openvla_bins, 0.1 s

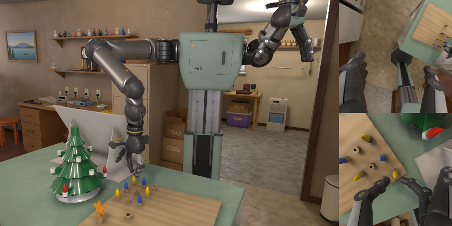R -135 218 903, -5 97 22, -60 -21 78, 20, tips 0 -21 144, 23 99 132, 0 16 146, -23 101 130. L 353 -177 743, -2 98 20, -100 -4 9, 126, tips 0 76 145, 23 -74 147, 0 -74 147, -23 -74 147. Base. Camera 471, 2 -98 -20

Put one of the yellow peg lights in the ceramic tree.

128 134 129 128 128 128 41 128 129 128 128 128 128 128 128 128 128 128 128 128 128 128 128 128 128 255 128 128 128 128 128 128 128 128 128 128 128 128 128 128 128
